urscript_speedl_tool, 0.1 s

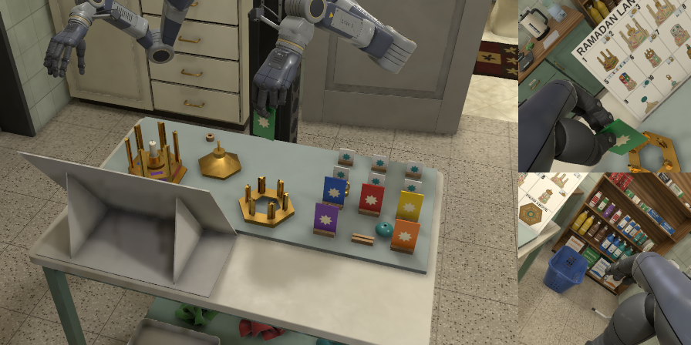R -531 809 1459, -11 90 -41, -23 -43 -87, 96, tips 15 -12 123, 21 106 124, 4 106 125, -13 107 122, -28 104 102. L 16 688 1074, -7 100 -1, 51 4 86, 0, tips 16 -41 123, 23 -53 125, 6 -52 125, -10 -42 56, -22 -42 51. Base. Camera 1813, 0 63 78, 100 -1 0

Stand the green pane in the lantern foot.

speedl(in_tool([0.000, 0.000, 0.000, 0.00, 0.00, 0.00]), a=5) # right
rq_move(0) # right
set_thumb([0.000, 0.000, 0.000]) # right
set_index([0.000, 0.000, 0.000]) # right
set_middle([0.000, 0.000, 0.000]) # right
set_ring([0.000, 0.000, 0.000]) # right
set_little([0.000, 0.000, 0.000]) # right
speedl(in_tool([0.239, -0.008, 0.022, 0.03, 0.08, 0.22]), a=5) # left
rq_move(255) # left
set_thumb([0.000, 0.000, 0.000]) # left
set_index([0.000, 0.000, 0.000]) # left
set_middle([0.000, 0.000, 0.000]) # left
set_ring([0.000, 0.000, 0.000]) # left
set_little([0.000, 0.000, 0.000]) # left
set_base([0.000, 0.000, 0.00])
